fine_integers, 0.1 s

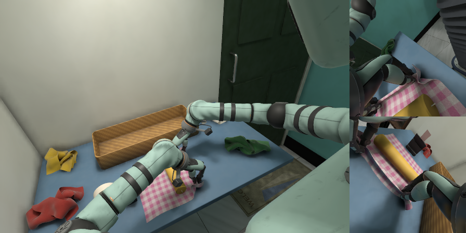R 557 -12 804, 0 -2 -100, 9 100 -2, 0, tips 12 32 106, 18 42 105, 4 40 105. L 413 7 803, -1 -1 -100, 8 100 -2, 0, tips 13 -32 105, 19 -41 105, 5 -40 106. Base. Camera 64 246 1370, 74 -37 -56, -49 -87 -8
55711,-1195,80378,1431,31359,-284,0,1208,3165,10566,1758,4161,10532,380,4002,10490,41324,709,80340,-1324,-31338,236,0,1257,-3246,10546,1891,-4142,10532,510,-3985,10569,0,0,0

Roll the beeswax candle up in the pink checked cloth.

55677,-732,81420,1429,31361,-720,9,1513,5777,9442,1597,2508,9749,415,3342,10083,41276,1166,81399,-1325,-31322,673,27,1473,-5739,9488,1570,-2621,9853,411,-3121,10097,5,0,2
